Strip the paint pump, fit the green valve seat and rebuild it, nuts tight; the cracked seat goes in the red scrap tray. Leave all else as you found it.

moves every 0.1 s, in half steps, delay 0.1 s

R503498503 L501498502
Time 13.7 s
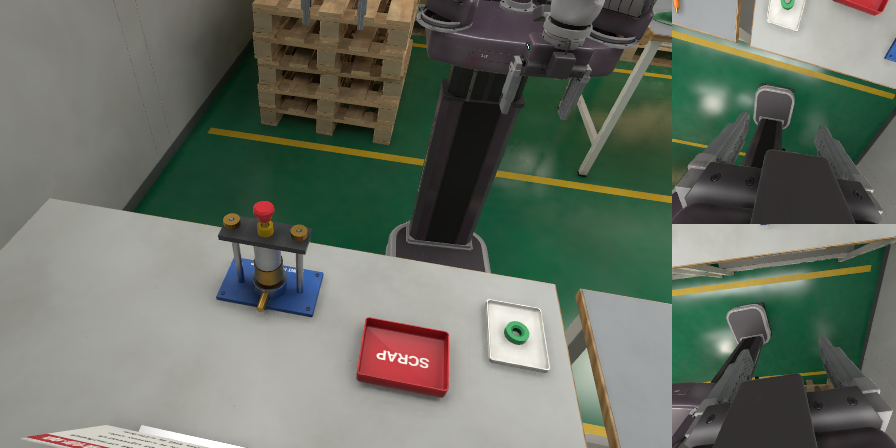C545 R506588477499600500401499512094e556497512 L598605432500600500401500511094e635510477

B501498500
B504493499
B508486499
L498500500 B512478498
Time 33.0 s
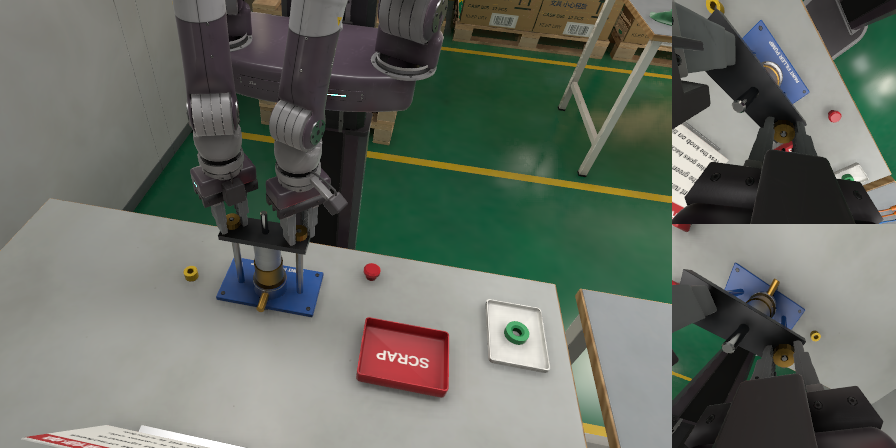C545 R462648397500600500415500447028e459526425 L494647390500600500585500553029e509526416

R501498502500454500500 L500498502500454500500
R501498502500414500500 L500498502500414500500
R501498502500396500500 L500498502500396500500
R501498502500398500500 L500498502500398498500
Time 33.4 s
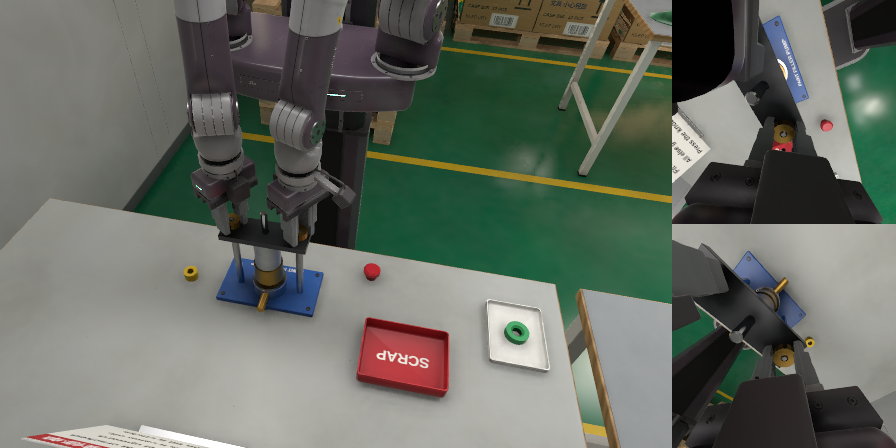C545 R462648397500600500437500422028e459526425 L494647390500600500563500578029e509526416

R501498502500436500500 L500498502500436498500
R501498502500476500512 L500498502500476500512
hold
hold
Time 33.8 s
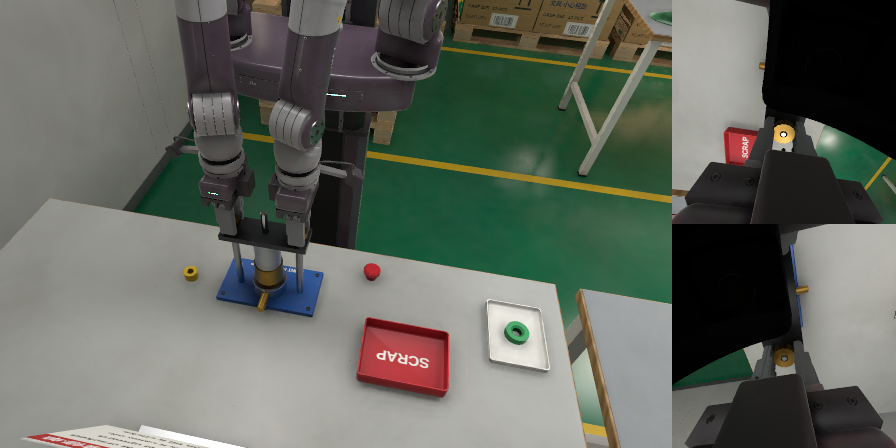C545 R463648397499600500481500402040e459526425 L494647390500600500518500598041e509526416

R500498502
hold
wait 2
R484498496 L486498497
R469498490 L471498493
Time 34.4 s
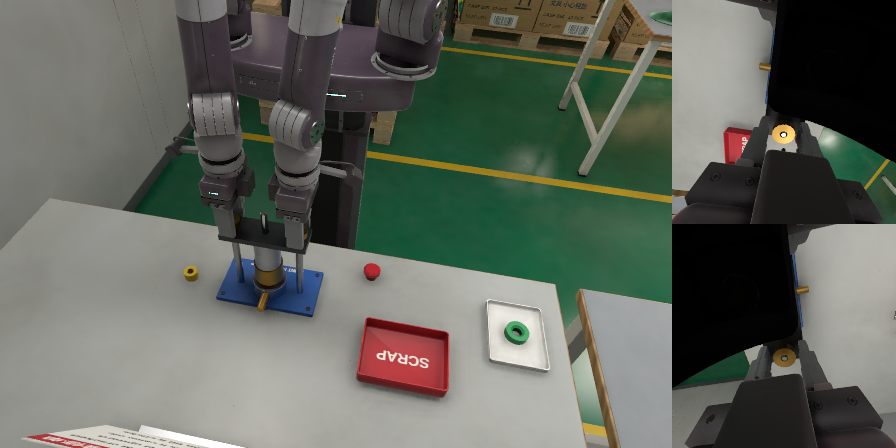C545 R462647397499600500481500402040e458526425 L494647390500600500519500598041e509527416

R466498487 L464498487
R469498482 L469498484
R479498468498500500500 L475498469
R492498459 L488498458
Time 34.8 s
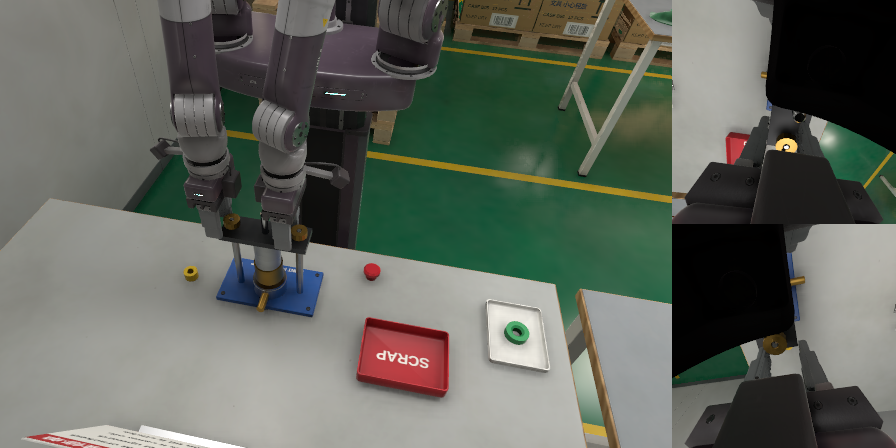C545 R455647395500600501481501402041e454527424 L487647389500600501518499598041e506529415

R508498459 L508500461
R521498472 L521500472
R532498485 L531498489
R540498497 L538496497
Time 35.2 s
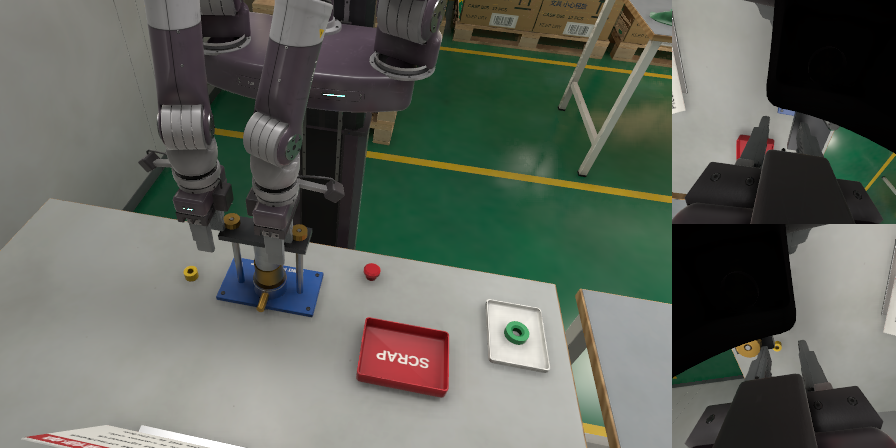C545 R456647387500600501481501402040e455529422 L488647380500600500518500598040e508530412

R541498500 L539498499
R539498501 L539498501
R535498509 L535498509
R532498520 L532498520
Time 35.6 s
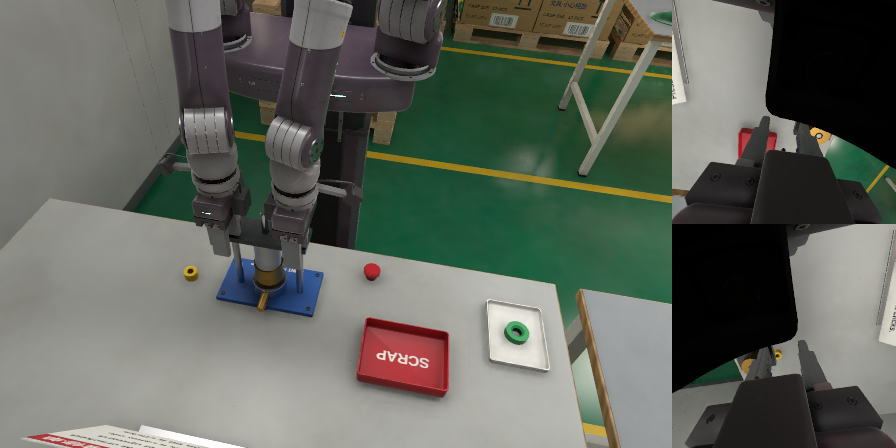C545 R464647386499600500481500402040e460530422 L495647379500600500518500598040e512529411

R522500534 L525498533
R510500542 L514498545
R494498540 L496498542
R479498534 L479498534
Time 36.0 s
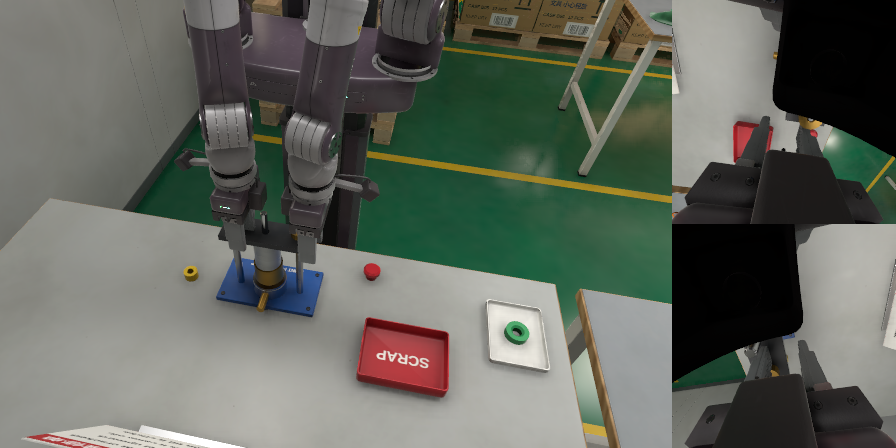C545 R468647391499600500481499402040e462528424 L500647385500600500519500598040e513527414

R466498520 L464498520
R459498508 L459498508
R460500503 L460498504
R465500502 L462500503
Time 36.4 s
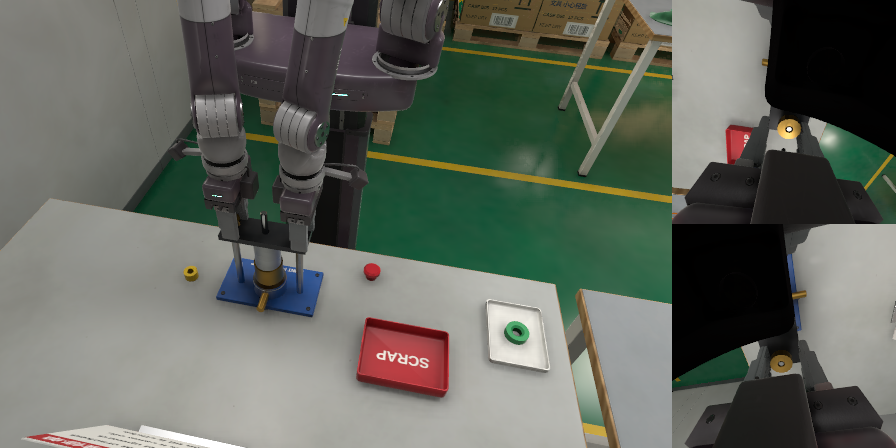C545 R463647396500600500481500402041e459527425 L495647389501600500519500598041e510527415

R467498492 L464498495
R469498482 L469498484
R477498468 L475498469
R492498459 L485498459
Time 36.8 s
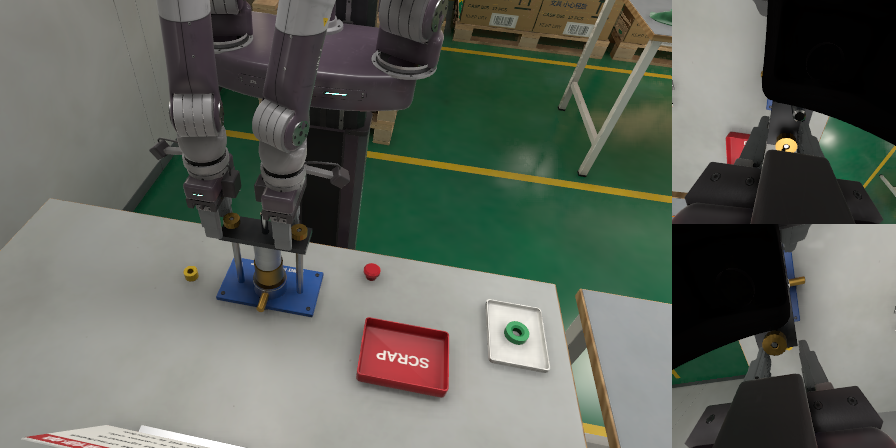C545 R456647396500600501481501402041e454527424 L488647389501600501518499598042e506528416

R508498461 L506500460
R521498472 L519500472
R532496485 L532498487
R540498496 L538498497
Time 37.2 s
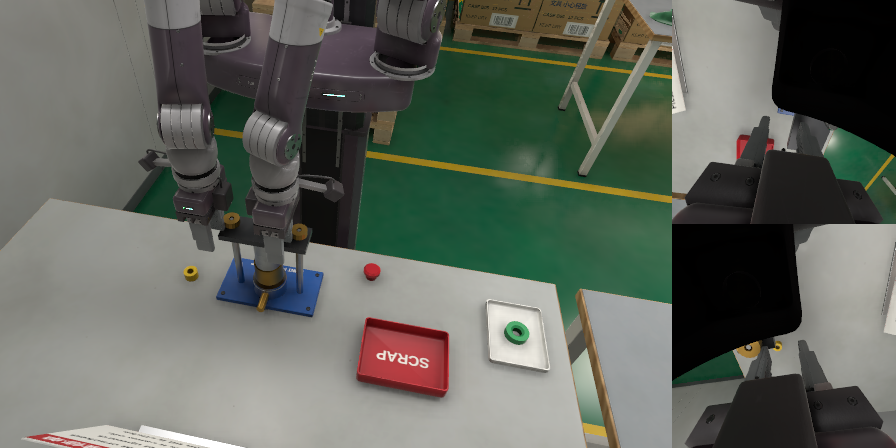C545 R456647387500600501481501402040e455529422 L488647380500600501518499598040e508530413

R541498500 L539498499
R539498501 L539498501
R535498509 L535498509
R530498520 L532498520
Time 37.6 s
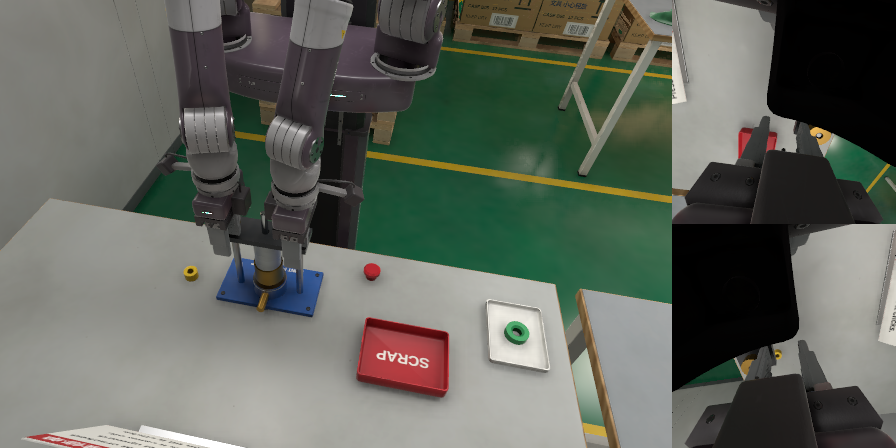C545 R463647386499600500481500402040e459530422 L495647379500600500518500598040e512529412

R522498534 L525498533
R510498544 L512498544
R494498540 L494498542
R480498532 L480498532
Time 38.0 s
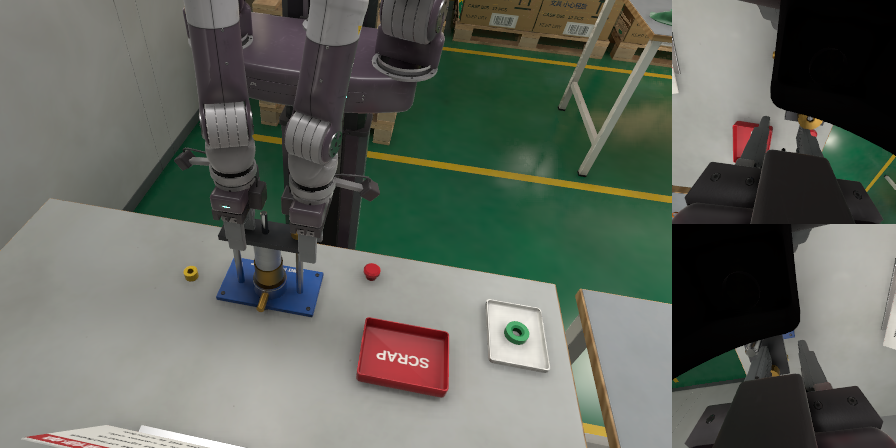C545 R468647390500600500481500402040e462528424 L500647384500600500519500598040e514527413

R466500522 L464498520
R459500508 L458498510
R460500503 L458498504
R465500502 L462498503
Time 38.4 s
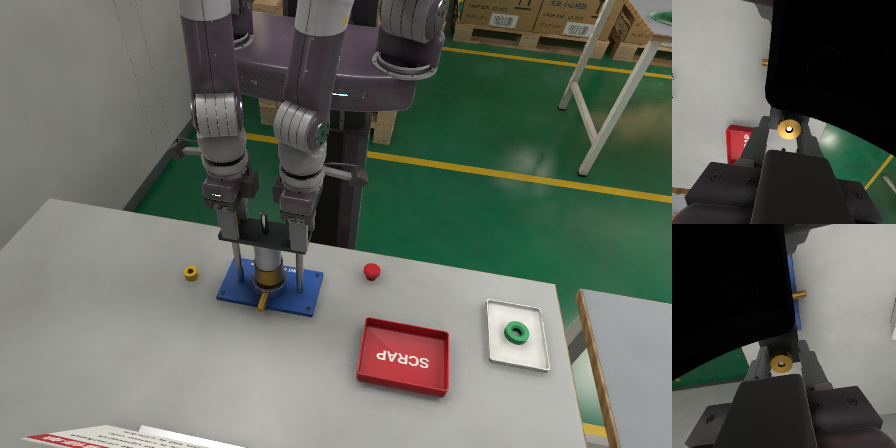C545 R463647396500600500481500402041e459527425 L495646389501600500519500598041e510527415

R467498494 L466498496
R469498482 L469498484
R479498468 L475498469
R490498458 L483498459
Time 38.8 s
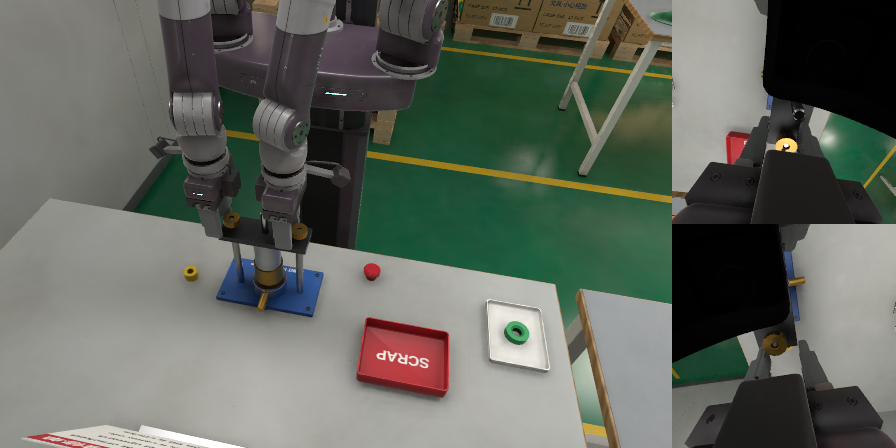C545 R456647396500600501481501402041e454527425 L488646389501600501518499598042e506528416

R508498459 L506500460
R521498472 L521500472
R532498487 L530498487
R540498497 L538498497
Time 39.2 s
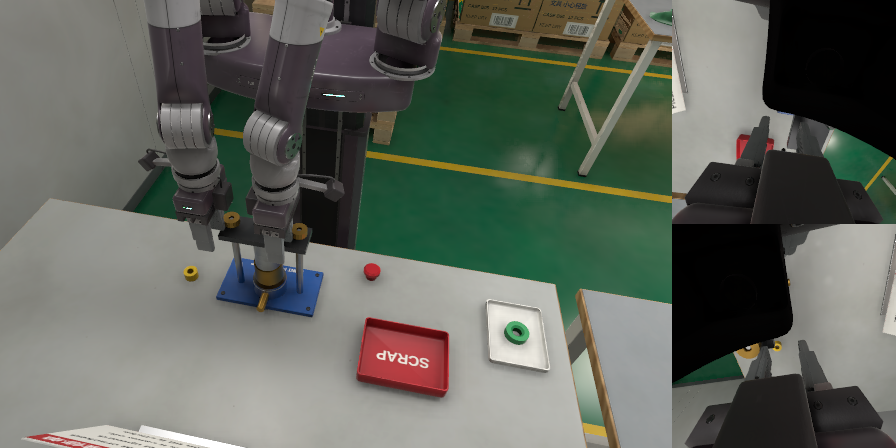C545 R455647388500600501481501402040e454529422 L487646381500600501518499598040e507530413

R541498500 L539498499
R539498501 L539498501
R534500511 L535498509
R532500520 L532498520
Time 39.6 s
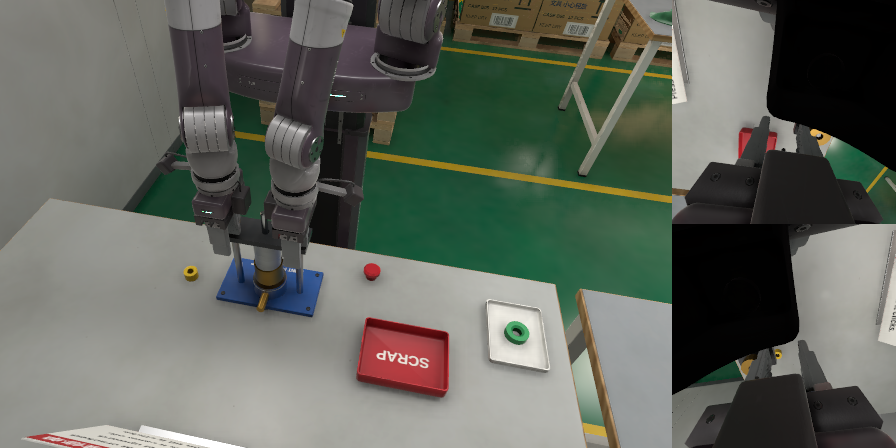C545 R464647386499600500481500402040e460529422 L495646379500600500518500598040e513529412

R522500534 L525498533
R510500542 L514498545
R493498535 L494498542
R480498530 L479498534
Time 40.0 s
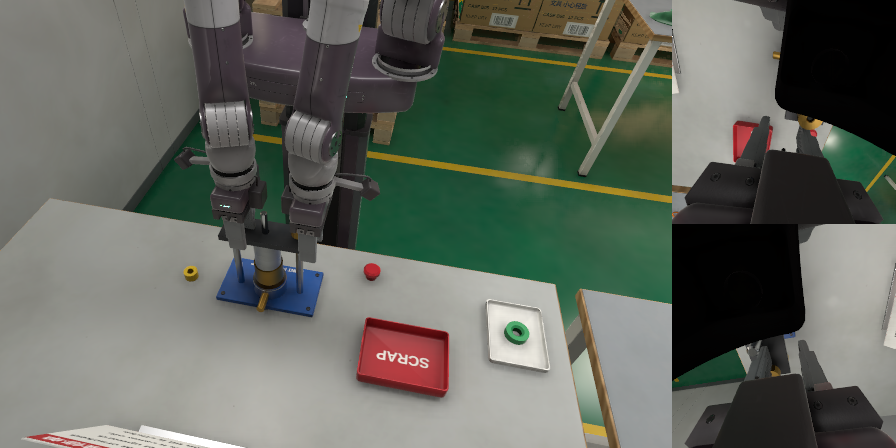C545 R468647392499600500481500402040e462528425 L500646385500600500519500598040e513526414

R469498525 L469498527
R468500523 L468498523
R482500516 L482500516
L496498509
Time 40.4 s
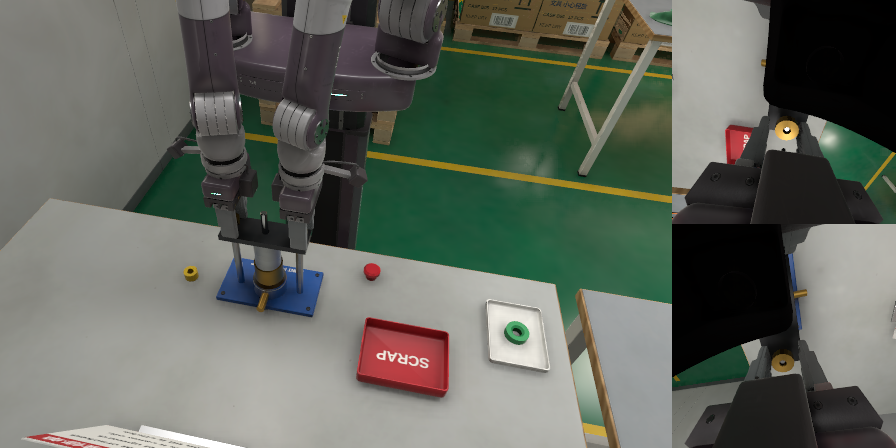C545 R462647397500600500481500402040e459526426 L494646390500600500519500598041e510526417

hold
hold
hold
hold
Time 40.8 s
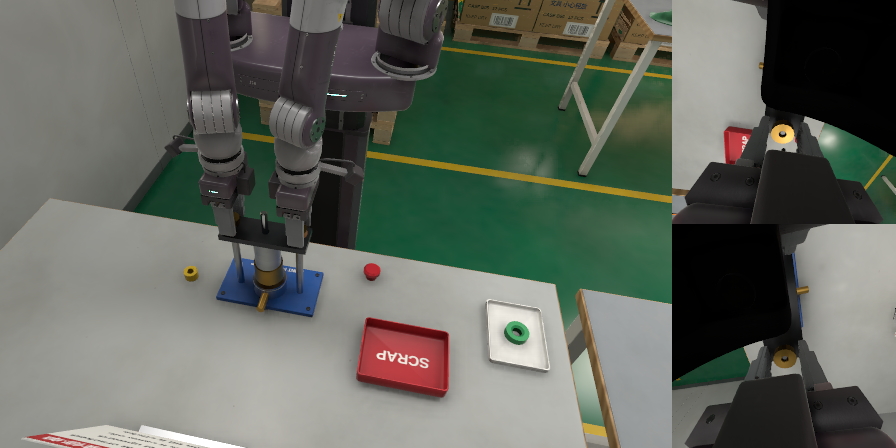C545 R463647397500600500481500402040e459526426 L494646391500600500519500598041e510526417

L498500501
hold
hold
hold
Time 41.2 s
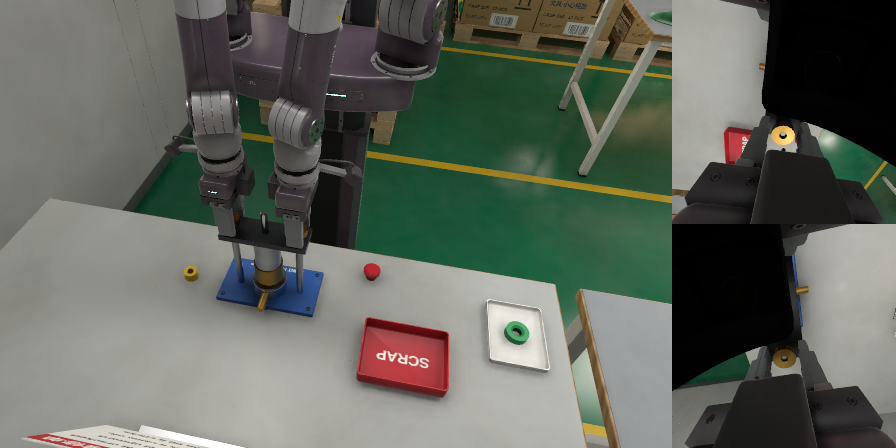C545 R463647397500600500481500402040e459526426 L494646391500600500519500598041e509526417

R500498502500500500460 L501498502500500500460
hold
L500498502
hold
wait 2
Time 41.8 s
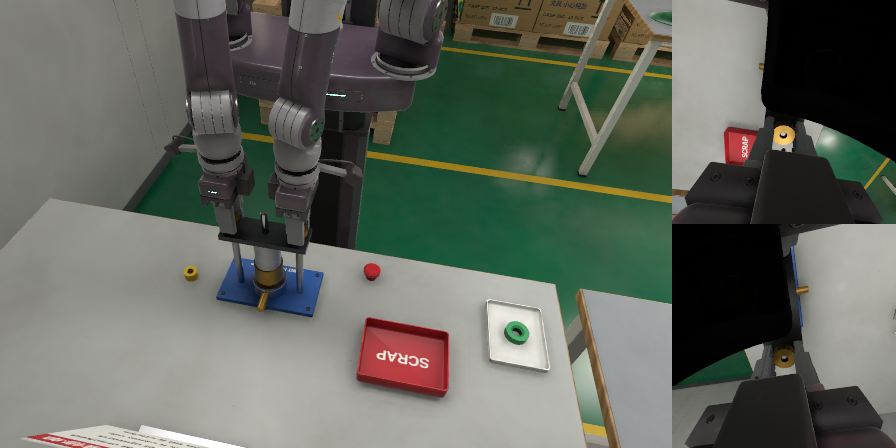C545 R462647397500600500481500402029e459526426 L494646391500600500519500598029e510526417

R501498502498476500500 L500498502500478500500
R501498502498434500500 L500498502500442500500
R500498502500406500500 L501496502500438500500
R500498502500398500500 L501492502500466500500
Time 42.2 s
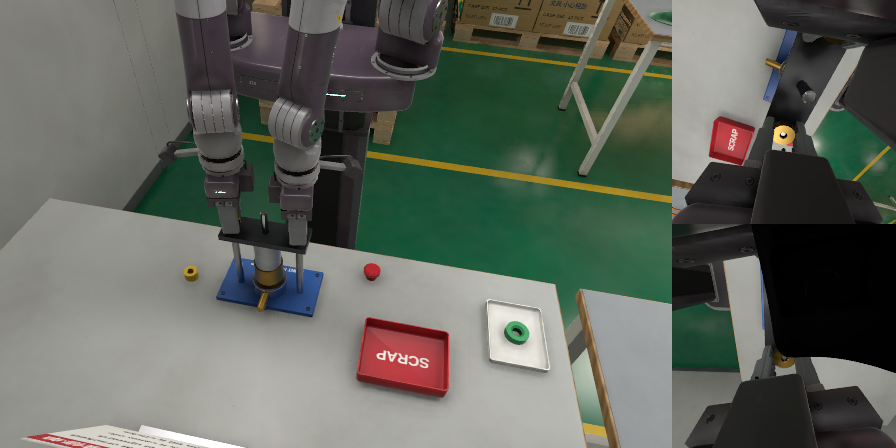C545 R463647397500600500513500401029e459526426 L494646391500600500492500600029e510526417

R500498502500396500500 L500492502
R501498502500394500500
R501496502500418500500
R500494502500462500500
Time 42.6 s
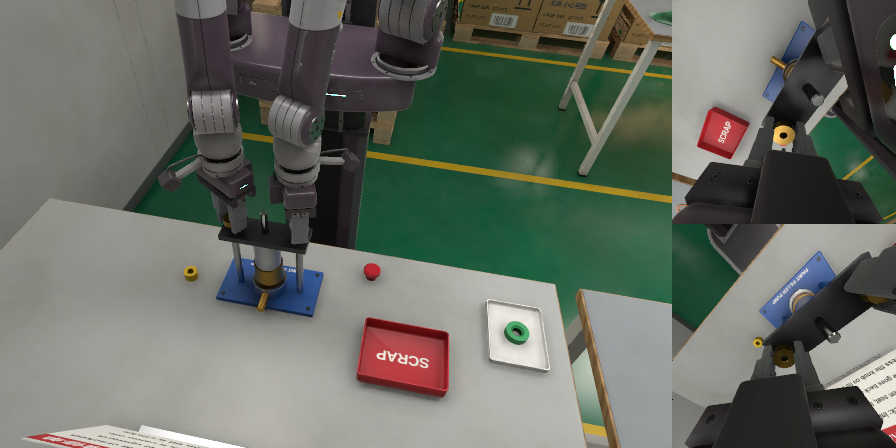C545 R463647397500600500578500438029e459526426 L494645391500600500483500599029e510525417

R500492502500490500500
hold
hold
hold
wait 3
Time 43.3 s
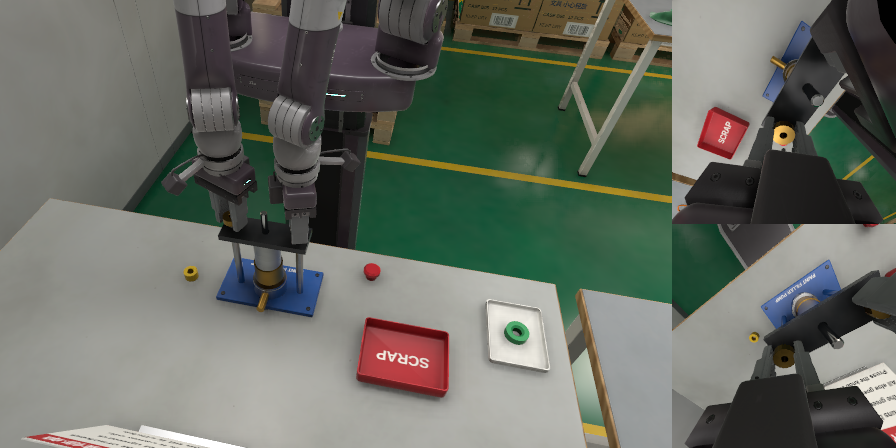C545 R462646397500600500584500445029e459525427 L494645391500600500484500599029e510525417

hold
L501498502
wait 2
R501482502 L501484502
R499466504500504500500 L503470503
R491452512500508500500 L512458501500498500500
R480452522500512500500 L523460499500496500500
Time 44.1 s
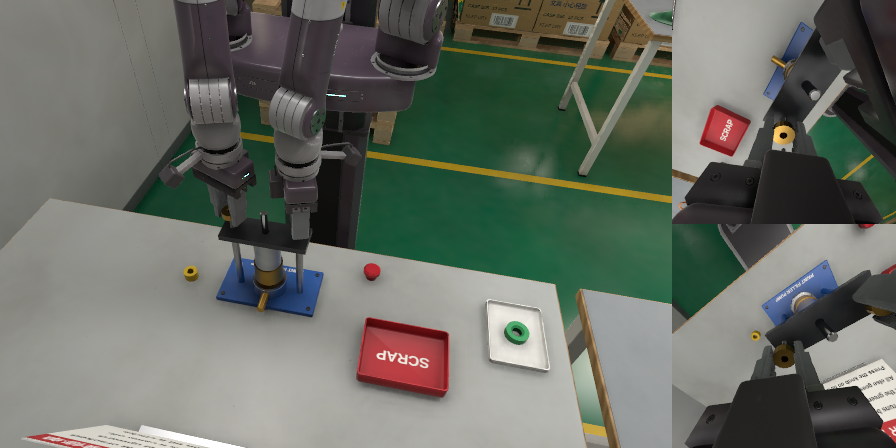C545 R462641398500600500583500444029e458523429 L495641391500600500484500599029e511523419

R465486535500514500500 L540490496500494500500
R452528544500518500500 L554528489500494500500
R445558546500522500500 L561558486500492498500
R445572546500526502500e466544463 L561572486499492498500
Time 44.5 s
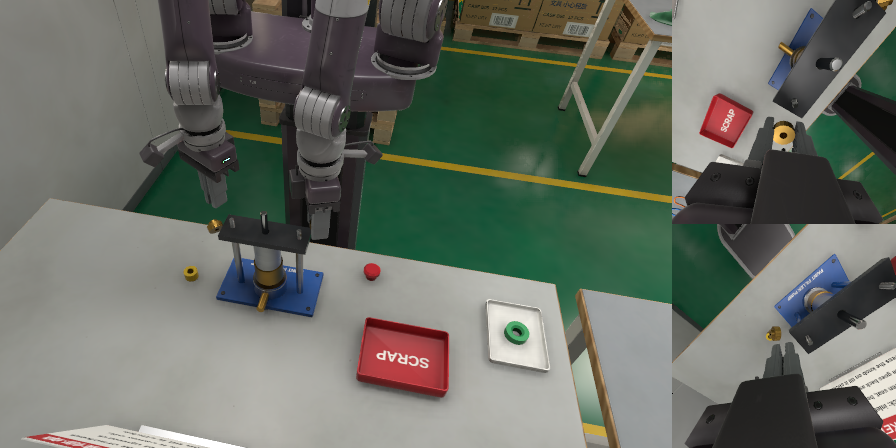C545 R452643406500600500574500432000e451521431 L506644388500600501478499598029e517524415

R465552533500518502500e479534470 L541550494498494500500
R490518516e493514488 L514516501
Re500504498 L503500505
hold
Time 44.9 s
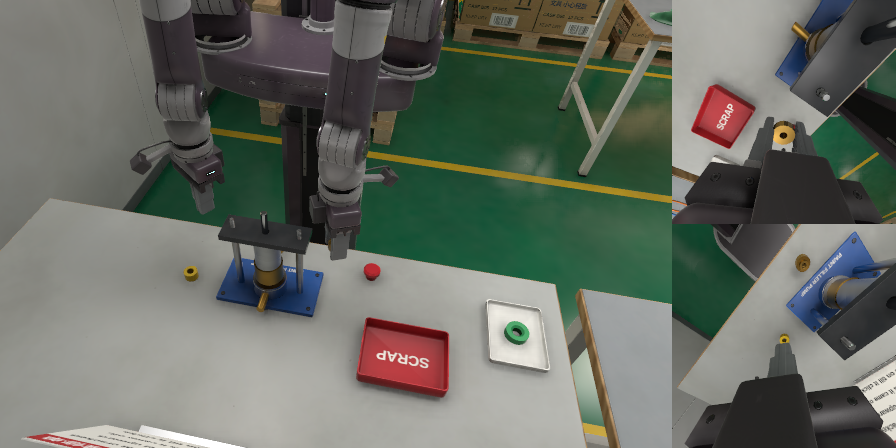C545 R448650410500600500568500427000e449525427 L511651387500600501476499597029e519528410

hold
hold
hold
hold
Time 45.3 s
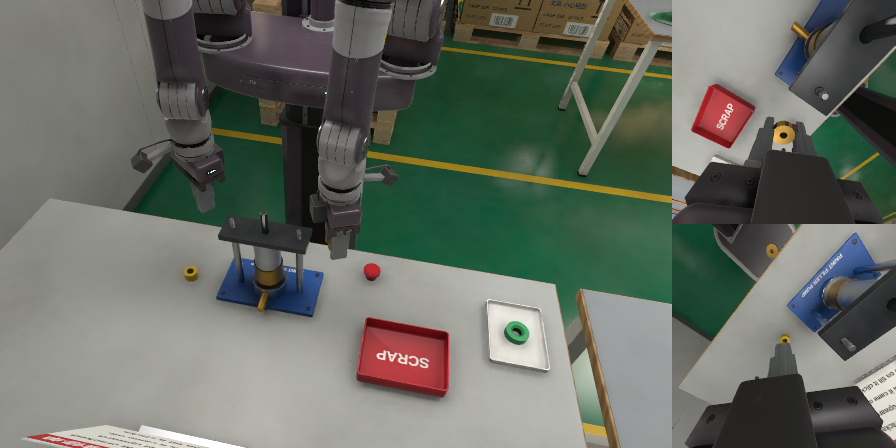C545 R448650411500600500568500427000e449525427 L511651387500600500476500597029e519528410

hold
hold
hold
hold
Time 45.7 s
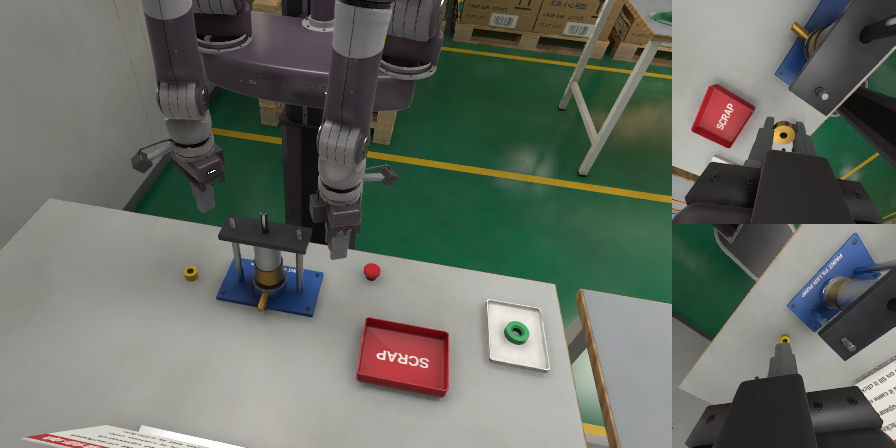C545 R448650411500600500568500427000e449525427 L511651387500600500476500597029e519528410

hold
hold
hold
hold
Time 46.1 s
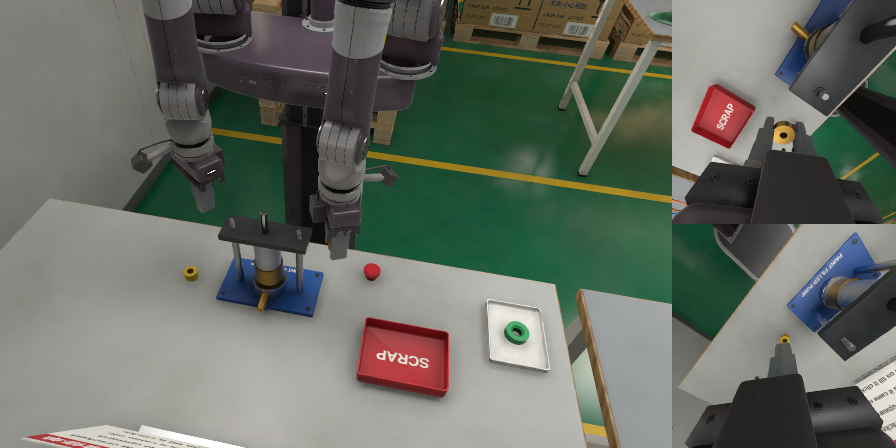C545 R448650411500600500568500427000e449525427 L511651387500600500476500597029e519528410

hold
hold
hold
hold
